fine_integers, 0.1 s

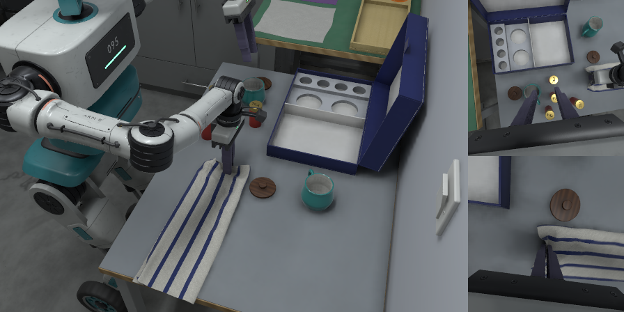R 421 21 14, 1 -11 -99, -2 -99 11, 4. L 402 284 227, 24 -8 -97, 0 -100 8, 46. Base. Camera 717 -773 945, -23 65 -72, 95 32 -1
42138,2069,1353,30332,-345,96,423,40190,28420,22666,30385,93,3749,4629,0,0,0

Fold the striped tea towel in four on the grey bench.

41940,931,2459,31424,-388,570,120,40237,28378,22659,30393,93,3738,4629,8,0,0
